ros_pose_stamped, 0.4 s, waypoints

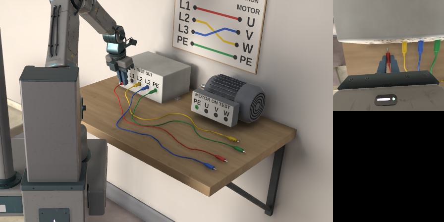R 628 -187 60, 20 -19 -96, -69 -72 0, 11. Base. Camera -1280 -162 863, 89 -10 -44, -8 -100 5
pose: {position: {x: 0.6281, y: -0.1865, z: 0.0601}, orientation: {x: 0.919, y: -0.370, z: 0.128, w: 0.052}}
gripper: {position: 0.0109}
base: {forward: 0.0000, left: 0.0000, turn_left: 0.000}

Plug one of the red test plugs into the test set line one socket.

pose: {position: {x: 0.6302, y: -0.1899, z: 0.0568}, orientation: {x: 0.911, y: -0.388, z: 0.128, w: 0.052}}
gripper: {position: 0.0000}
base: {forward: 0.0002, left: 0.0000, turn_left: 0.000}
